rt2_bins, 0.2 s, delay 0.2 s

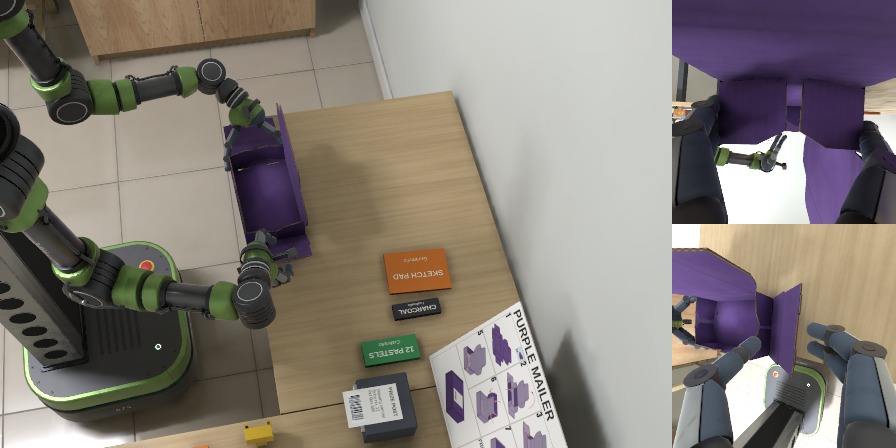R 520 -241 914, 39 46 -80, 18 -89 -42, 51, tips 0 -35 145, 12 33 146, -12 33 147. L 525 79 820, -1 -87 -50, 100 -3 3, 126, tips 0 89 136, 12 -71 147, -12 -70 147. Base. Camera 432 -985 2434, 13 46 -88, 97 -24 2

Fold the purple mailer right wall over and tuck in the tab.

0 128 133 102 132 134 146 154 128 128 128 128 128 128 128 128 128 128 128 128 128 128 128 0 128 128 128 128 128 128 128 128 128 128 128 128
